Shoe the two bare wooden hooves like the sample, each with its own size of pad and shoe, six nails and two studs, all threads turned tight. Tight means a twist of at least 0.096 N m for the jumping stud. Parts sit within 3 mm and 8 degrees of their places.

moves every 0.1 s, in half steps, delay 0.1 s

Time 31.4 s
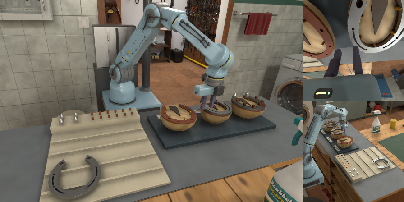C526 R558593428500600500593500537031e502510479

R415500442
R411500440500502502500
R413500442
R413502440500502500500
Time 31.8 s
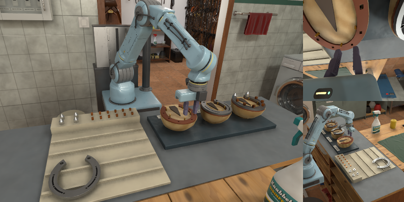C526 R538593415500600500593500536031e494509474

R413504440
R413508442
R413514442500502500500
R413518442
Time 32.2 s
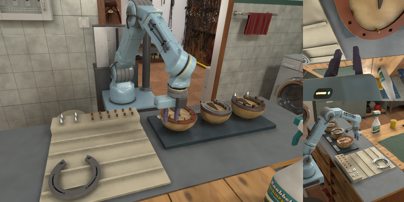C526 R519594401500600500594500535031e486511467

R413520440
R415520442500502500500
R415522442
R413522442
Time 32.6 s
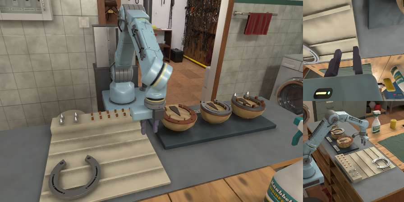C526 R500599388500600500594500534031e478516458

R415520442500502500500
R413520440
R413522442
R415520444498502500500
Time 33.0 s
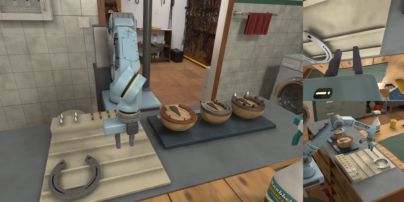C526 R481603375500600501594499533031e469524448

R421520448
R446520463
R471518479
R490512492
